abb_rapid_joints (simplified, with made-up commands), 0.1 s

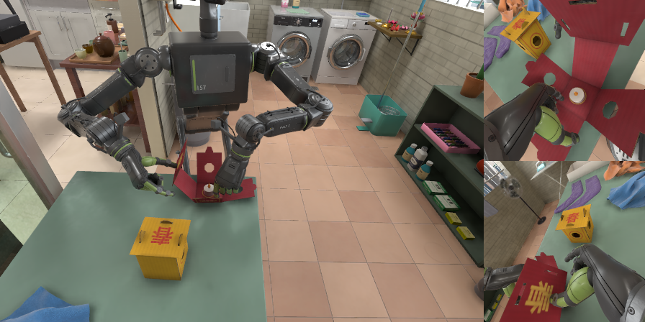R joints 18 59 -15 118 79 -54 71, 462 -191 106, 1 88 -48, 94 -17 -30, 51, tips 15 2 124, 15 92 125, 6 43 74, -10 40 66, -21 39 60. L joints 74 20 -79 93 74 -74 31, 446 -32 28, -33 7 -94, -68 67 29, 52, tips 15 -1 125, 15 -92 125, 6 -44 75, -10 -40 66, -21 -39 60. Torso joints 333. Base. Camera 1010 -165 619, -73 24 -64, 26 96 6
T_ROB_R: MoveAbsJ [18.2,58.6,-14.9,117.8,79.3,-53.7,70.6], v10, fine, tool0;
T_ROB_R: g_MoveTo 51.1;
T_ROB_R: Set_thumb [15.0,1.7,124.3];
T_ROB_R: Set_index [14.8,92.1,125.1];
T_ROB_R: Set_middle [6.1,43.4,74.2];
T_ROB_R: Set_ring [-9.8,40.2,66.3];
T_ROB_R: Set_little [-21.4,39.1,59.9];
T_ROB_L: MoveAbsJ [74.2,19.5,-78.6,93.0,73.9,-74.2,31.4], v10, fine, tool0;
T_ROB_L: g_MoveTo 51.8;
T_ROB_L: Set_thumb [15.1,-1.0,124.6];
T_ROB_L: Set_index [15.2,-92.2,125.4];
T_ROB_L: Set_middle [6.1,-43.5,74.7];
T_ROB_L: Set_ring [-9.8,-40.1,66.5];
T_ROB_L: Set_little [-21.3,-39.4,60.0];
Set_torso [332.9];
Set_base [0.0,0.0,0.0];

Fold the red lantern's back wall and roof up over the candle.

T_ROB_R: MoveAbsJ [23.1,57.6,-18.4,120.0,73.4,-59.3,80.6], v200, fine, tool0;
T_ROB_R: Set_thumb [15.1,1.9,124.3];
T_ROB_R: Set_index [14.7,92.3,125.1];
T_ROB_R: Set_middle [6.1,43.4,74.3];
T_ROB_R: Set_ring [-9.9,40.3,66.4];
T_ROB_R: Set_little [-21.1,39.1,59.1];
T_ROB_L: MoveAbsJ [74.0,19.3,-78.9,92.5,74.2,-74.6,31.2], v30, fine, tool0;
T_ROB_L: g_MoveTo 52.2;
T_ROB_L: Set_thumb [15.4,-1.0,124.5];
T_ROB_L: Set_index [14.2,-93.2,125.4];
T_ROB_L: Set_middle [6.2,-43.5,74.8];
T_ROB_L: Set_ring [-9.9,-40.6,66.2];
T_ROB_L: Set_little [-21.0,-39.5,60.0];
Set_base [0.1,0.0,0.0];
